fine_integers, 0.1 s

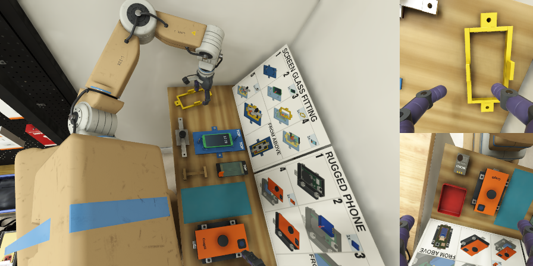R 275 -209 304, 0 0 -100, 0 100 0, 126, tips 0 -74 146, 0 74 147. L 419 419 70, 1 0 -100, -6 100 0, 56, tips 0 40 146, 0 -33 147. Base. Camera 139 -48 792, 26 38 -89, 93 -36 12
27498,-20938,30355,-16,-31395,-8,12610,0,-7437,14613,0,7362,14674,41889,41922,6992,-971,31334,-57,5559,0,3954,14606,0,-3264,14693,0,0,0

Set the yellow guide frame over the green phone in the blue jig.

27511,-20944,30349,-18,-31408,-15,12610,0,-7436,14613,0,7360,14675,41040,42204,6963,-979,31388,-54,3362,0,2696,14608,0,-2110,14693,16,1,0
